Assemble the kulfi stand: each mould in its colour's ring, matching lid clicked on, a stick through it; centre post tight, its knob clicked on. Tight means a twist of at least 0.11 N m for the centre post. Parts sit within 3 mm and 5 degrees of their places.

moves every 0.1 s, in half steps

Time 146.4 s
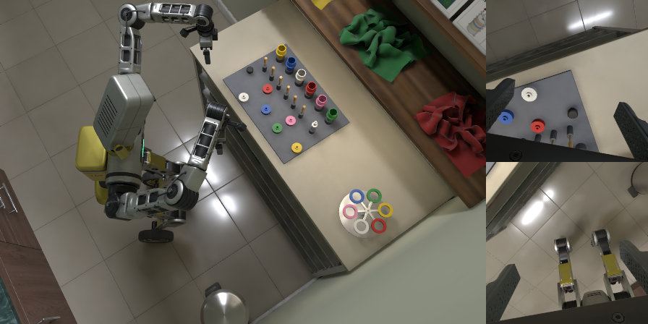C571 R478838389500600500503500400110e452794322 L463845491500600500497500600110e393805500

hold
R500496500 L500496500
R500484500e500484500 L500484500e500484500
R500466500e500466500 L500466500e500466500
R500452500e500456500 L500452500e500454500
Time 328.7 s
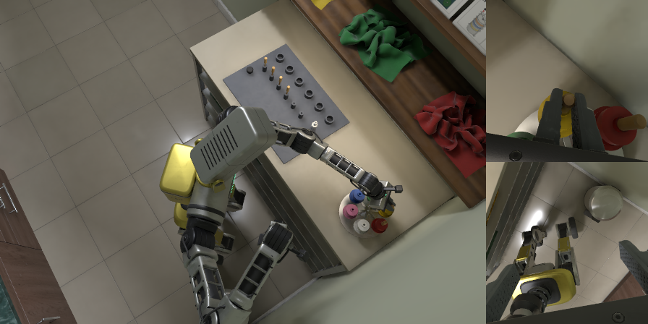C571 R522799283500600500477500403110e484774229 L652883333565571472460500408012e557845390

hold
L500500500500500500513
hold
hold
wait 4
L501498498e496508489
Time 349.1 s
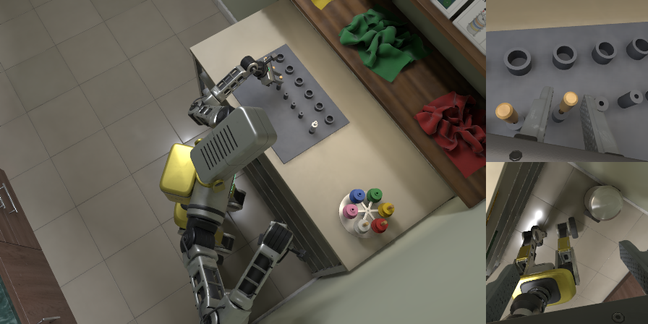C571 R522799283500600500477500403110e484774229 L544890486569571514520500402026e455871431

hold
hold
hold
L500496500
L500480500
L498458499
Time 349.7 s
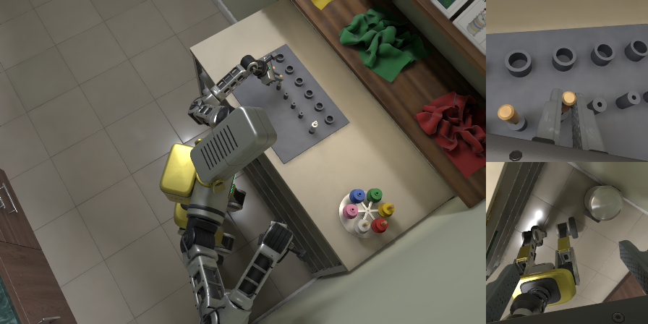C571 R522799283500600500477500403110e484774229 L544888486569571514520500402012e455871432

L500434500
L504420495
L519426473500504500500
L536442448500508500500
L553462427500512500500
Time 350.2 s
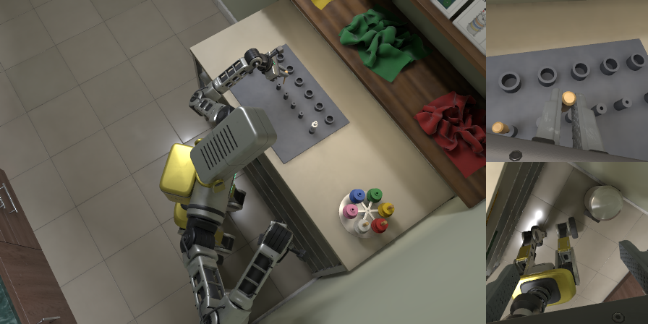C571 R522799283500600500477500403110e484774229 L549870478569571512516500401012e456866440

L563476414500514500500
L568484408501516498500
L566486407499516497500
L566486407498516499500
L566486407500516500500
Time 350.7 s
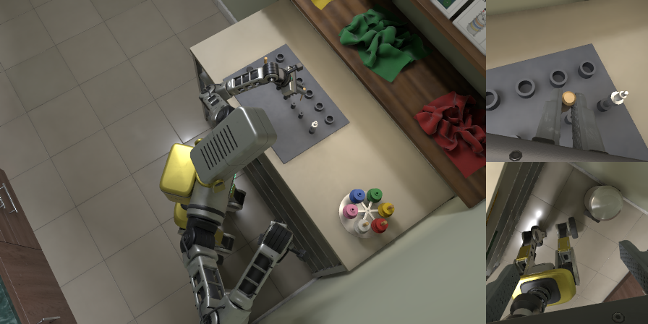C571 R522799283500600500477500403110e484774229 L568866454571571502502500400012e466865446

L566486407500516500500
L566484407499514497500
L566484407499514497500
L565484409500516500500
L566486407500516500500
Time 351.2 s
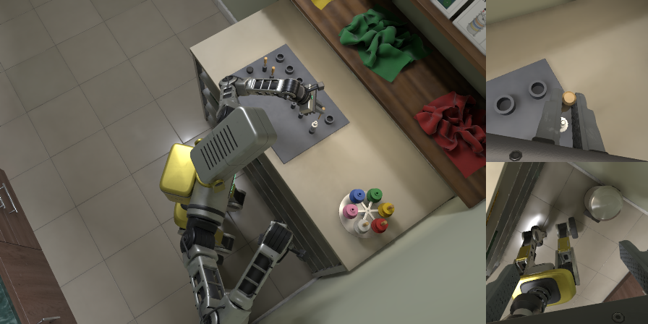C571 R522799283500600500477500403110e484774229 L586862429570571492489501401012e487860456

L566486407498516499500
L566484407498516499500
L565484409498516499500e599454505
L561486413499514497500e594472486
L559486417498514499500e590496466
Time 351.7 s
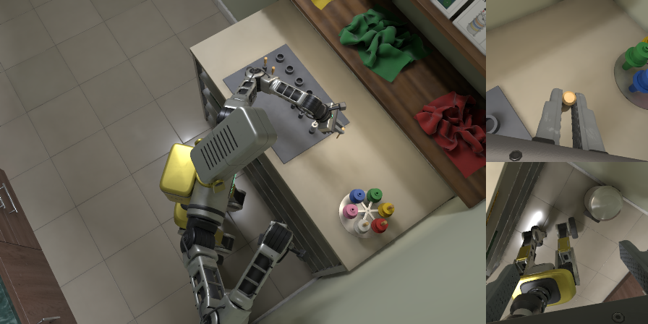C571 R522799283500600500477500403110e484774229 L603858405569570483476501403012e513848459

L560486415498518499500e588516445
L563486408498522499500
L568488403499520497500
L568488403499516497500
L566490403498514499500
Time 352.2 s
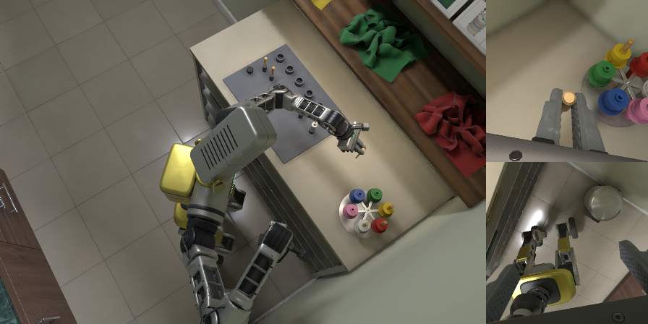C571 R522799283500600500477500403110e484774229 L620855381566570472461500408012e536852441

L566492403498512499500
L560494411501512498500
L552496425501510498500
L535496446498508499500
L521498468498506499500
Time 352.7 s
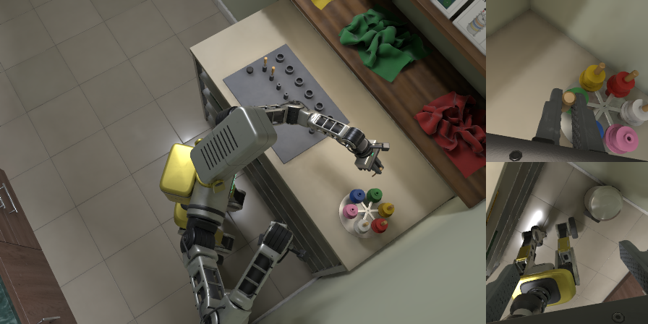C571 R522799283500600500477500403110e484774229 L634854362563570467453500412012e550850422

L509500484
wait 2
L501500498
hold
L505506489
L512516474
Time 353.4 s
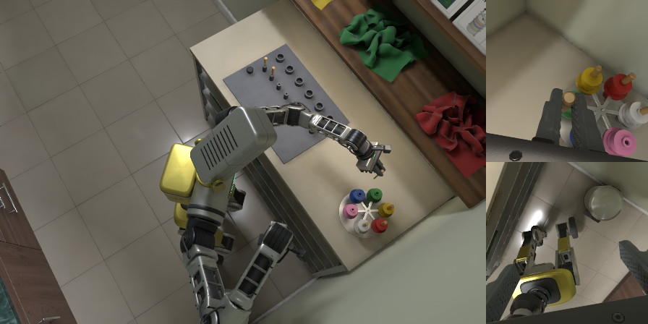C571 R522799283500600500477500403110e484774229 L635855360563570466452500412012e551850420

L522528457
L527536444
L524536452
L516534470
L507526485
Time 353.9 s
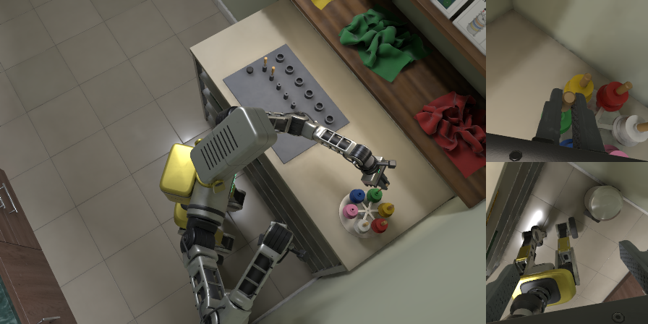C571 R522799283500600500477500403110e484774229 L640863349563570466452500412012e553851410

L502520496
L501520498
L500528500
L498538499
L500546500
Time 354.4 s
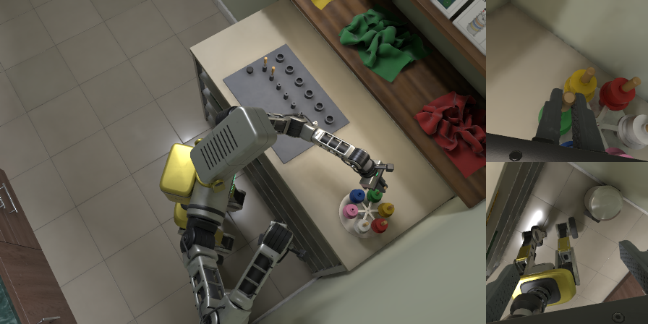C571 R522799283500600500477500403110e484774229 L641871349563570466452500412012e552853409

L500550500
L500550500
L500540500
L500528500
L500516500
